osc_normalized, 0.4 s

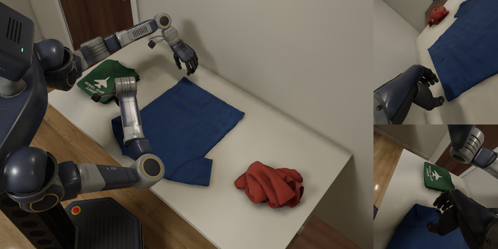R 256 268 904, 0 -1 -100, -25 97 -1, 47, tips 15 16 125, 21 77 126, 4 78 126, -13 78 122, -28 81 109. L 536 486 883, 10 8 -99, -66 75 0, 40, tips 15 -20 125, 21 -74 125, 4 -74 125, -13 -75 122, -28 -76 110. Base. Camera 389 -673 1897, 9 63 -77, 99 -13 0

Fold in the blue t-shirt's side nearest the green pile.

[-0.082, 0.122, -0.166, -0.010, 0.007, 0.210, 0.03, 0.000, 0.000, 0.000, 0.000, 0.000, 0.000, 0.000, 0.000, 0.000, 0.000, 0.000, 0.000, 0.000, 0.000, 0.000, -0.011, 0.030, -0.117, -0.034, 0.053, -0.025, 0.17, 0.000, 0.000, 0.000, 0.000, 0.000, 0.000, 0.000, 0.000, 0.000, 0.000, 0.000, 0.000, 0.000, 0.000, 0.000, 0.000, 0.000, 0.000]
